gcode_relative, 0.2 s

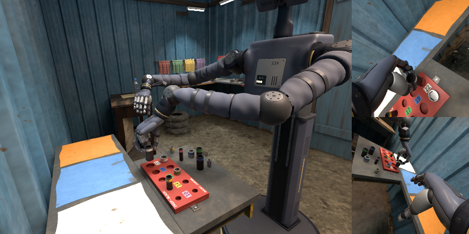R 528 -407 952, 20 28 -94, 53 77 34, 96, tips 15 -12 123, 21 106 124, 4 106 125, -13 107 122, -28 104 102. L 636 -117 894, 0 0 -100, -94 34 0, 24, tips 15 -26 124, 24 -65 126, 6 -66 125, -10 -43 56, -22 -42 51. Base. Camera 850 501 1207, -46 -84 -29, -87 50 -5

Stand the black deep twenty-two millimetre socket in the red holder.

T2 G91 G1 X1.2 Y0.9 Z-13.4 A0.0 B0.0 C0.0 S9.3
